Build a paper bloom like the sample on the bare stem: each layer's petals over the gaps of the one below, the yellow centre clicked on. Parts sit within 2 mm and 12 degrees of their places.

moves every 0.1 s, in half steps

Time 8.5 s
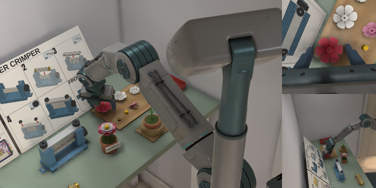C539 R450787584509593536597500476065e488680506

hold
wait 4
R500492500
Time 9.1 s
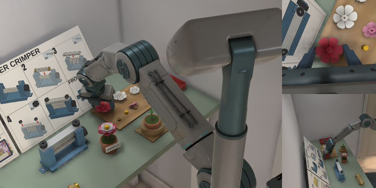C539 R450787584509593536597500476065e488680506

R502482498
R509468494
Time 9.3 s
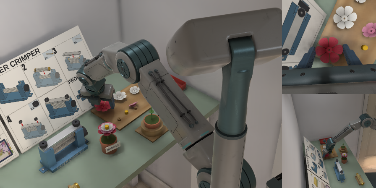C539 R450785584509593536597500476065e489679505

R521458486
R540448476
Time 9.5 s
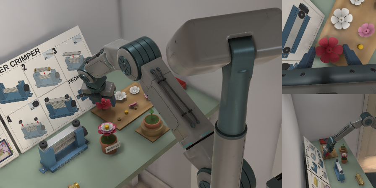C539 R452781583509593536597500476065e491675504

R559446463
R572442456
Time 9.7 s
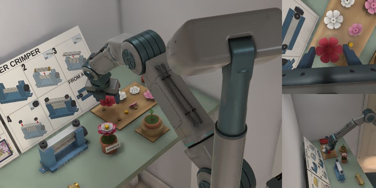C539 R458776579509593536597500476065e494668501

R577440453
R580440451500500500500e546424446
